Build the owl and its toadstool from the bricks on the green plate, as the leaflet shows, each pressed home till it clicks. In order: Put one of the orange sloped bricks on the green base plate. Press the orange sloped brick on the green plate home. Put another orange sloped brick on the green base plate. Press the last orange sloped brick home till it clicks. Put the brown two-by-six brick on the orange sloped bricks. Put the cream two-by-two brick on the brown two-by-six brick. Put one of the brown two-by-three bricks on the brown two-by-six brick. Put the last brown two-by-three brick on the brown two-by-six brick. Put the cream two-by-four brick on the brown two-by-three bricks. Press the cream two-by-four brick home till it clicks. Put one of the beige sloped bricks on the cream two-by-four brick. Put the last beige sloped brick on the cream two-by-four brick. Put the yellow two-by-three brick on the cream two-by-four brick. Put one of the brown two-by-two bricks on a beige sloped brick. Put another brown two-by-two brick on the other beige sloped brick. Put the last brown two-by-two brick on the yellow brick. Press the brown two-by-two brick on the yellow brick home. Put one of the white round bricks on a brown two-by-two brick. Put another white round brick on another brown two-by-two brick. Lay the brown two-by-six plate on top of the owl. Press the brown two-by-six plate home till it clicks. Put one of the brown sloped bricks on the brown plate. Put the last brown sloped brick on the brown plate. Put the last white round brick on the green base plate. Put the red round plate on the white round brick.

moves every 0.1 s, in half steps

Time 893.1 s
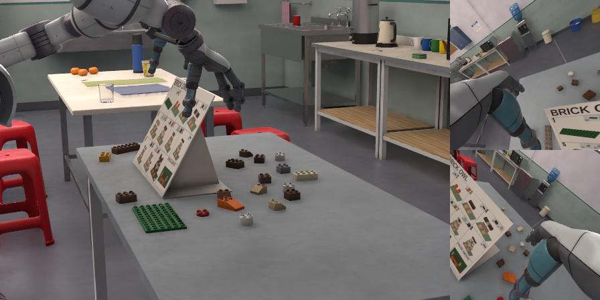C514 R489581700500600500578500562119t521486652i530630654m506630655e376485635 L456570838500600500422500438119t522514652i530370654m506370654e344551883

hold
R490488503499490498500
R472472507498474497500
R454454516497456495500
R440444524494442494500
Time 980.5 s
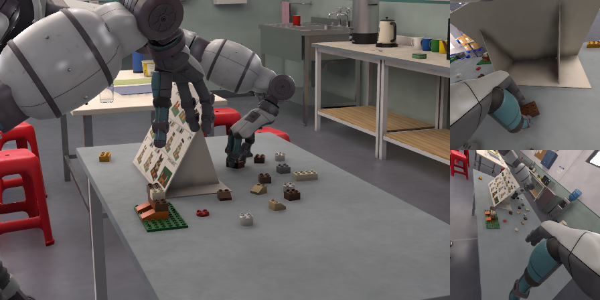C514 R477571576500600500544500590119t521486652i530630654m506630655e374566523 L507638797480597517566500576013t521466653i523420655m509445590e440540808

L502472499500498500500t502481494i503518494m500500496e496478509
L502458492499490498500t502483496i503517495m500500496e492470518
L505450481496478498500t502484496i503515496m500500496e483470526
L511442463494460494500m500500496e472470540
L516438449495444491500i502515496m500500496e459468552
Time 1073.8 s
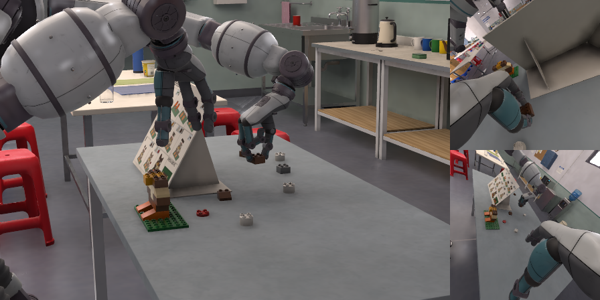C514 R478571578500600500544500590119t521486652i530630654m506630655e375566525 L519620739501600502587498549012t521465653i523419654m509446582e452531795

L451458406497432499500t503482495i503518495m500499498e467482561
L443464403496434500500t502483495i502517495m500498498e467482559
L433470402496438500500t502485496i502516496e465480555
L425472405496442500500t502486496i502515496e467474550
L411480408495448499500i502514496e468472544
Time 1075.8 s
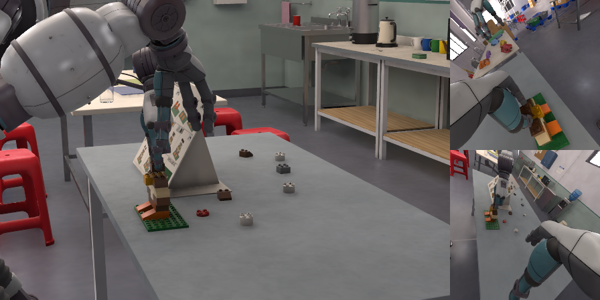C514 R478571578500600500544500590119t521486652i530630654m506630655e375566525 L456609681500600501472499596013t522465653i523419655m509444579e441513812

L499504503497498502500
L499510503495496503500
L498514501
L500512500
L498508501
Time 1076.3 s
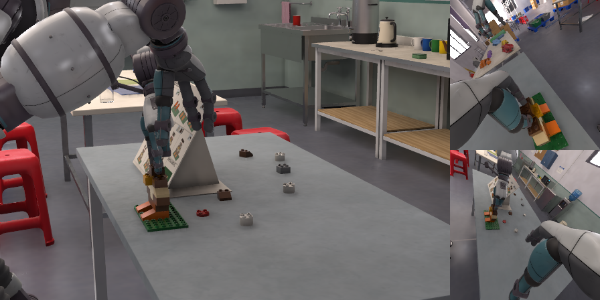C514 R478571578500600500544500590119t521486652i530630654m506630655e375566525 L456611681499600499471501596013t522465653i523419655m509444579e440517814

L497504502
L501504502t502484496i502516495
L505504501
L503504498t502483496
L499506494t502479494i503520494
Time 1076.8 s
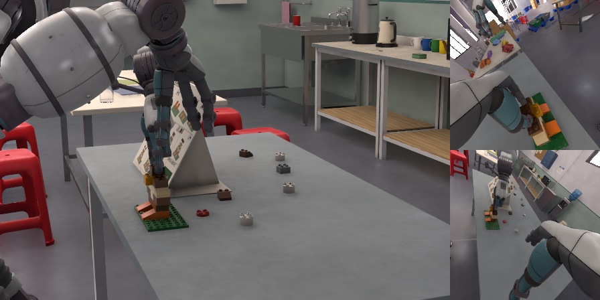C514 R478571578500600500544500590119t521486652i530630654m506630655e375566525 L456611681499600499471501596013t522465653i523419654m509444579e440517814

L498506497t504471490i505528490
L498508501t504470490i505529490
L499516503t504470490
L501524502i505530489
L501528502e504514495
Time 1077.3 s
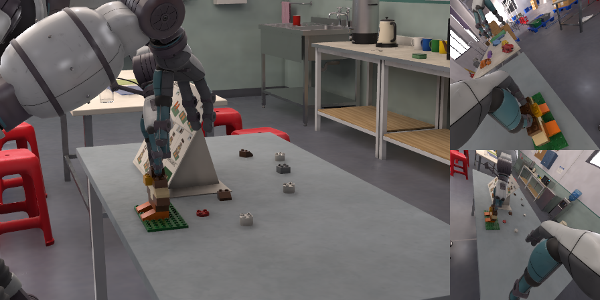C514 R478571578500600500544500590119t521486652i530630654m506630655e375566525 L456612681499600498471501596013t522465653i523420654m509444579e440518814

L501536502
hold
hold
hold
hold
L500526504t502477493i504522493
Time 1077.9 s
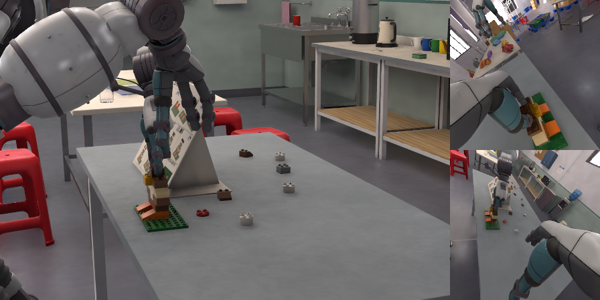C514 R478571578500600500544500590119t521486652i530630654m506630655e375566525 L456612681499600499471501596013t522465653i523420654m509444579e441517813

L500518504t500492498i501508498
L501512502t500501500i500501500
L501506502i500499500
L501504502t500501500
L501502502i500499500
L501500502t500502500i499497500
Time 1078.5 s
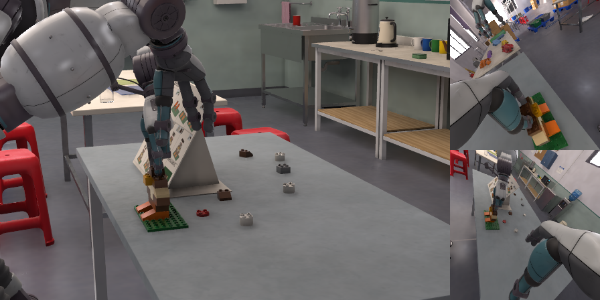C514 R478571578500600500544500590119t521486652i530630654m506630655e375566525 L456612681499600499471501596017t521468653i523417654m509444579e441517813

Lt500503500i499497500
Li499497500
L500500500t500502500m500501504
L500492500i500499500m500500507
L500484500m500500507
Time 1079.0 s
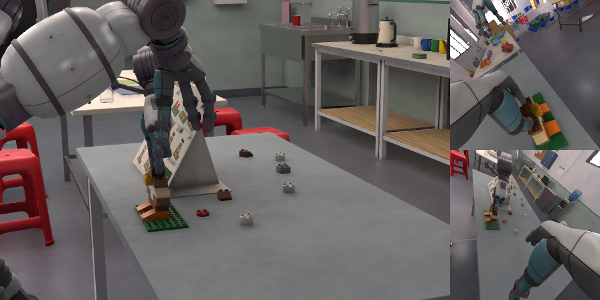C514 R478571578500600500544500590119t521486652i530630654m506630655e375566525 L456611681499600499471501596021t521470653i522414654m509445583e441516813

L500476500i500499500m500500507
L501472497m500499504
L502476487497500499500m500500503
L505484476494500497500m500500503
L509494472491500496500
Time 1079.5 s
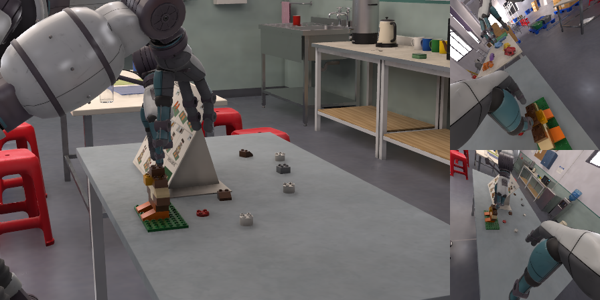C514 R478571578500600500544500590119t521486652i530630654m506630655e375566525 L457605678501600496471504596022t521471653i522413655m509445591e441514813

L507500473492500498500m500500502e508518490
L504508484m500501502
L503516494499500498500
L500524500
L498526501
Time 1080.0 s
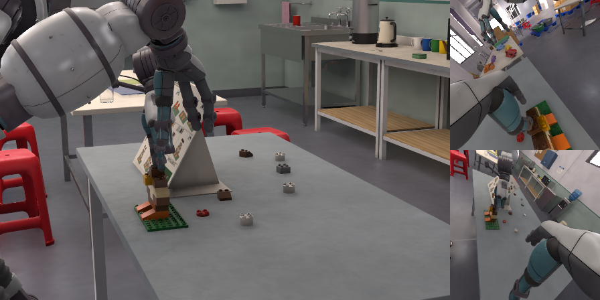C514 R478571578500600500544500590119t521486652i530630654m506630655e375566525 L458608674502600494471507595020t521470652i522413655m509446593e442519811

L500528500t500502501
L500536500
L501538502t502503502
hold
Lt503505502
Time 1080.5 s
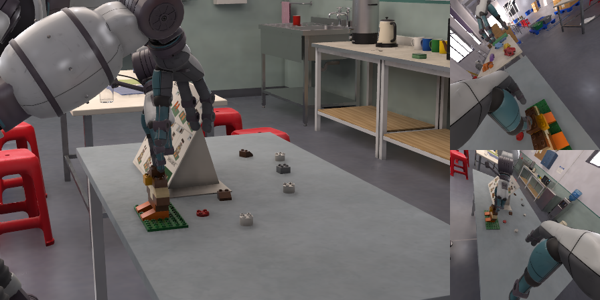C514 R478571578500600500544500590119t521486652i530630654m506630655e375566525 L458608675501600496471504596019t520468652i522413655m509446593e443518810

Lt503506502
L502534499
L502524496t504507503
L503512494t504507503
L505498492e493512509
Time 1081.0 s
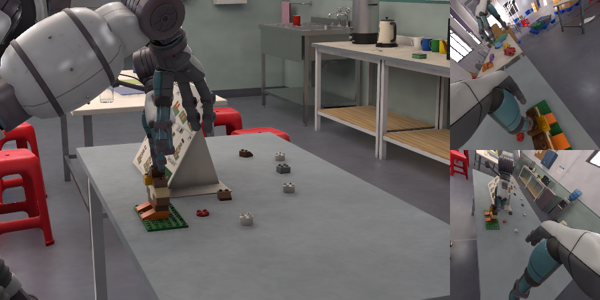C514 R478571578500600500544500590119t521486652i530630654m506630655e375567525 L458608674501600496471504596022t521472654i522413655m509446593e444518809

L506482494495498499500t504508501i500498500e494500506
L514464504500488500500t503508500i499497500e495480503
L526450517508476502500t499502499
L548450534508458502500t498497499
L568458548504440502500t498496499i500499500e475498533
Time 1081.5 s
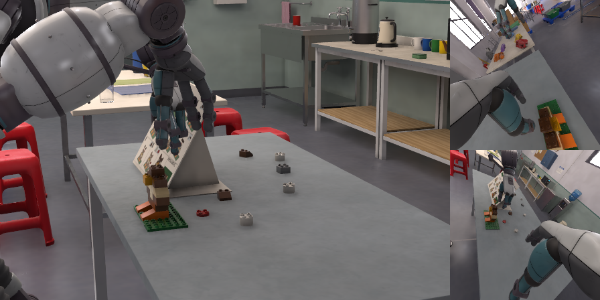C514 R478571578500600500544500590119t521486652i530630654m506630655e375566525 L466598678500600500450500586029t523477654i522410655m509446593e442512811

L578468561501430502500e473510537
L579474567500426500500e476512530
L578480570501426497500e482512520
L577484568501424497500e492508510
L573488569502424499500e500506500
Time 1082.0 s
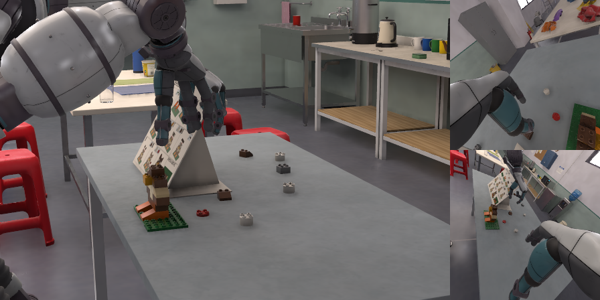C514 R478571578500600500544500590119t521486652i530630654m506630655e375566525 L486591696499600499407500536027t522475653i522409655m509446593e437515818

L570494572502424499500e504506495
L570496575503422498500e510504489
L563500576503422501500e514506485
L558502579503422501500e514506485
L554506584503422498500e512508486
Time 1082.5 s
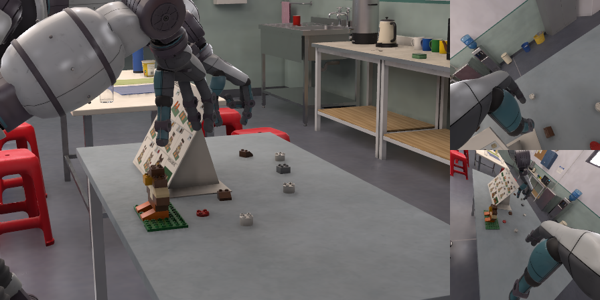C514 R478571578500600500544500590119t521486652i530630654m506630655e375566525 L503591717499600498406499466027t522475653i522409655m509446593e438517816

L550510589503424498500e511510487
L545514592503424501500t499500500e510514489
L542516596503426501500e508518490
L541518601504428500500e504520495
L540518607504430500500e501518497
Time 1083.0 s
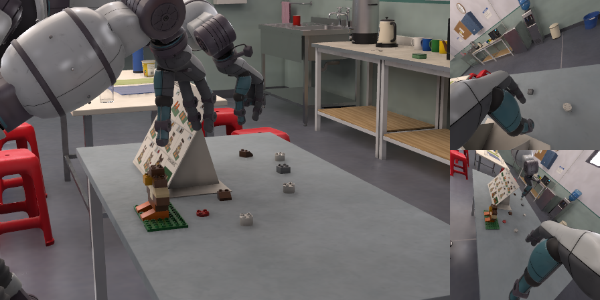C514 R478571578500600500544500590119t521486652i530630654m506630655e375566525 L515594742500600499448499415027t521475653i522409655m509446593e439521815

L536522609503432501500e501500497
L535522611501436502500e502486499
L537524615503440501500e500496500
L536530616503442501500e502494499
L537532615503444501500e504494495
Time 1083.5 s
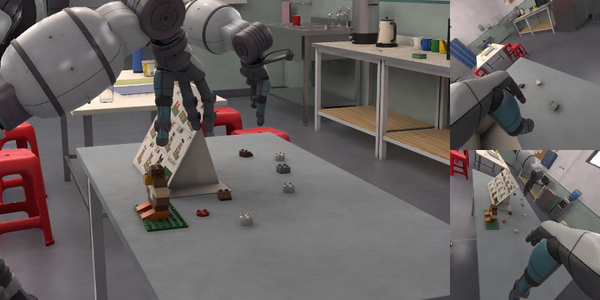C514 R478571578500600500544500590119t521486652i530630654m506630655e375566525 L524601773500600499502499400027t521475653i522409655m509446593e439520816

L537542615503448501500e507512491
L535550611502450499500e507532489
L533562608502454499500e510542485
L530572603502456499500e515550477
L528580595502462499500e517554469
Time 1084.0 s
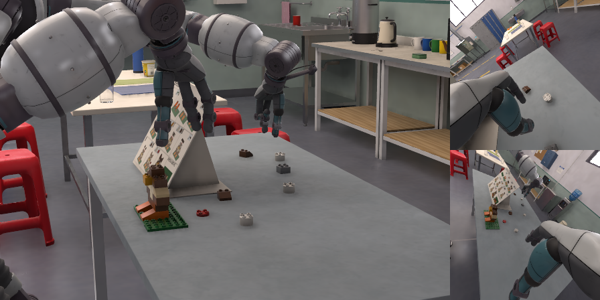C514 R478571578500600500544500590119t521486652i530630654m506630655e375567525 L532614799499600499542500409027t521475653i522409655m509446593e441529812

L526578584502466499500e520552463
L520570565502474499500e521548460
L512558544502482499500
L509528523
L503514505502498499500
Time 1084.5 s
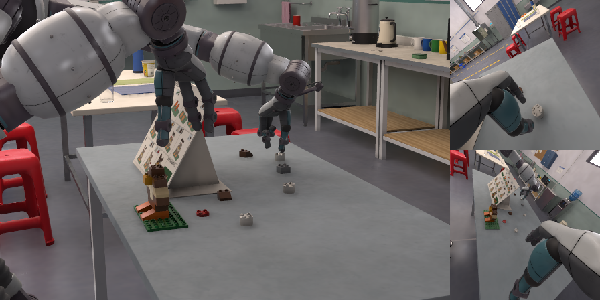C514 R478571578500600500544500590119t521486652i530630654m506630655e375566525 L537630815499600499560500420027t521475653i522409655m509446593e446540803

hold
L499500498
L500504500
L510514506
L520526511t500498500i500501500
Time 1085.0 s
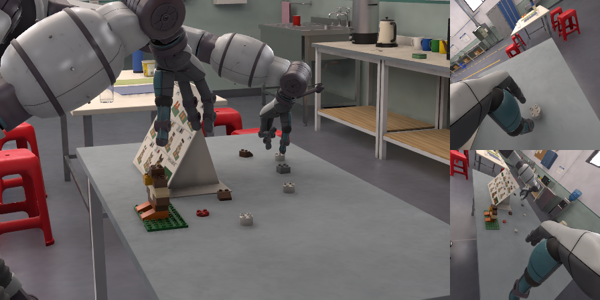C514 R478571578500600500544500590119t521486652i530630654m506630655e375566525 L537631815500600500560500420027t521475653i522409655m509446593e447541802

L522528510502500499500t500499500i500501500
L519524509t501492499i501508499m500500498
L510518506t500499500i500501500m499500500
L502514503t500497500i500502500m500500501
L500508500t499497500i500503500m500500501
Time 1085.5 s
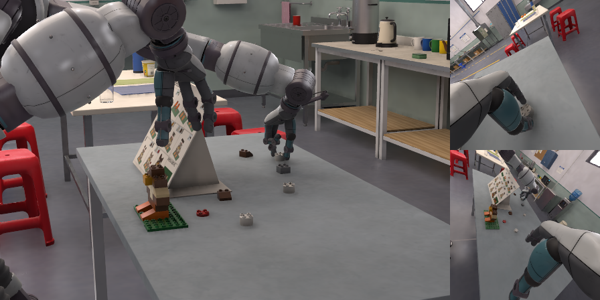C514 R478571578500600500544500590119t521486652i530630654m506630655e375566525 L541637817500600500561500420021t522471653i522413654m509446593e450545795

Li500504500
Lt500496500
Lt500496500i500503500
Li500503500
L500498500t501491498i501509498m500500498
L500488500t502480494i503520494m500500496
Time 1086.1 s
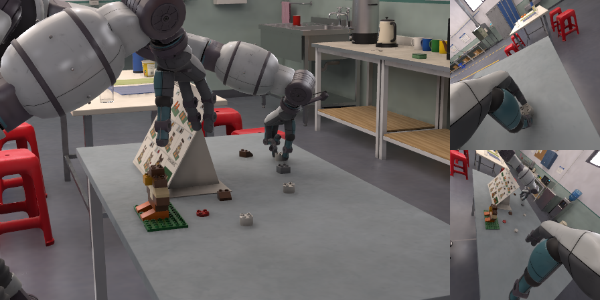C514 R478571578500600500544500590119t521486652i530630654m506630655e375566525 L541637817500600501560500420013t521465653i523418654m509446592e450546795

L501472497500502500500t503473491i505527491
L496456486500510500500t502475492i504525492m500500496
L491448468500520500500t502475492i504526492m500500496e480454549
L483448440498536501500i503525492m500500496e474446559
L479450413498550501500t503477493i504523493m500500496e469446558
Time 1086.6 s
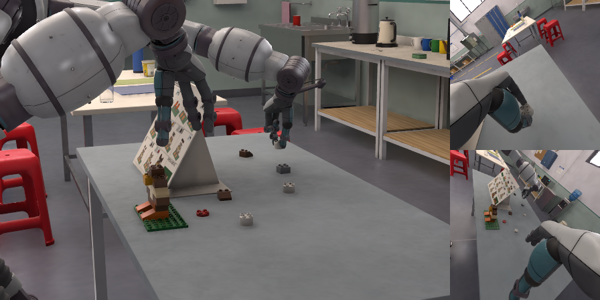C514 R478571578500600500544500590119t521486652i530630654m506630655e375566525 L539625808500600501543500410012t521464653i523419654m509446585e446536805

L470458394498558501500t503479494i504521494m500500496e471454549
L472460389498562501500t503481494i503519494m500500496e477456539
L470470386498562501500t502483495i502518495m500500496e484464528
L470472386498560501500t502484495i502516495m500499497e490468518
L470466386498558501500t502484496e494466510
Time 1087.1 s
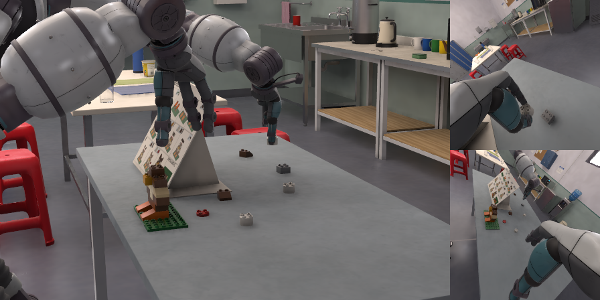C514 R478571578500600500544500590119t521486652i530630654m506630655e375566525 L531616778501600501489501401013t521465653i524419654m509445579e440525814

L466468383499556503500i502516496m500499499e499470503
L464468380498552501500t502483495i502517495e504474495
L465464381498550501500t502481495i502518495e507472491
L462464383498550501500t502482495e509472488
L456468382498548501500i503517495e511476487
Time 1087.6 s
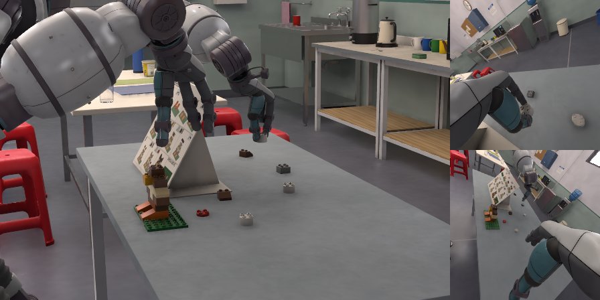C514 R478571578500600500544500590119t521486652i530630654m506630655e375566525 L521607747501600501444501417013t521464653i523418654m509444578e441517813

L454466383498548501500t503483495e513474483
L451470385499550503500e514478480
L449470386498550501500e514478480
L449470389498550501500e515476477
L446474392498550501500e515480477
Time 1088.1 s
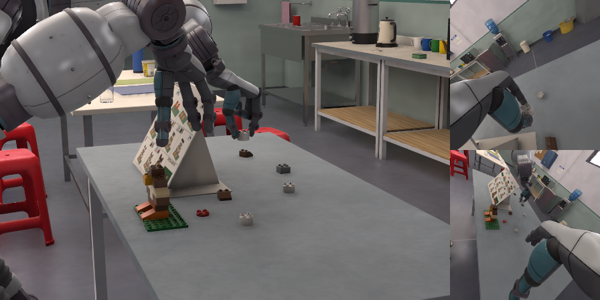C514 R478571578500600500544500590119t521486652i530630654m506630655e375566525 L508599717501600501413501450013t522464653i523418654m509444578e445511807

L453472400498546501500e515480475
L460480419498538501500e513486479
L471486438498528501500e510490485
L485492467498516501500
hold
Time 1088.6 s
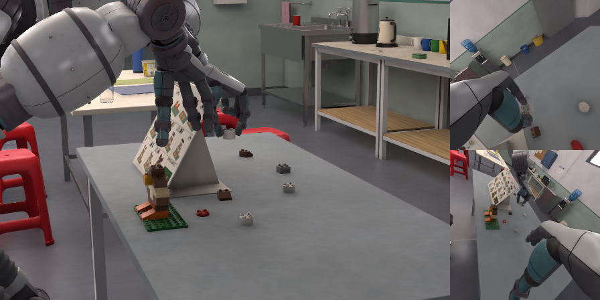C514 R478571578500600500544500590119t521486652i530630654m506630655e375566525 L500594700501600501403501475013t522464653i523418654m509444578e449507801

L501500502
L501500502498500501500
L500500500 B499500500
B492500500
B479500500
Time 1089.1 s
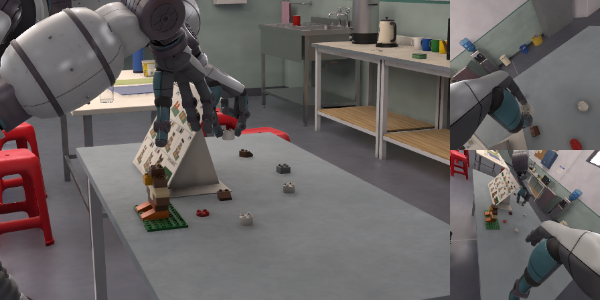C514 R477571578500600500544500590119t521486652i530630654m506630655e374566525 L499595700500600500403500475013t522464653i523418654m509444578e447507802

B465500500
B453500500
B444500500
B439500500
B439500500
